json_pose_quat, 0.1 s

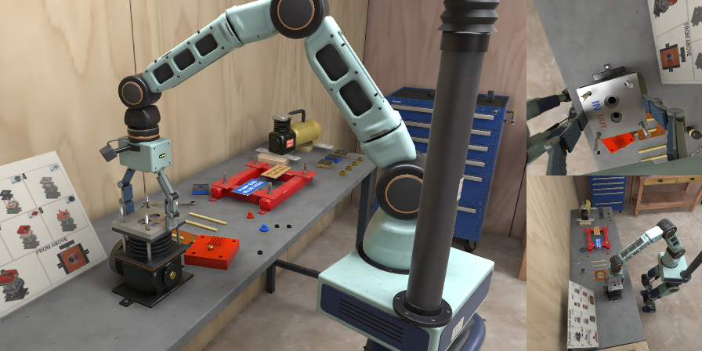R 499 241 171, 1 0 -100, 98 21 1, 112. Base. Camera -294 757 605, 62 -70 -34, -74 -67 2
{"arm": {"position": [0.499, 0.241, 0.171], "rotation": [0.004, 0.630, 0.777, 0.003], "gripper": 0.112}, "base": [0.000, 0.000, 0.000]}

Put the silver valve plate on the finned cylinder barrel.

{"arm": {"position": [0.499, 0.241, 0.170], "rotation": [0.003, 0.630, 0.777, 0.003], "gripper": 0.124}}
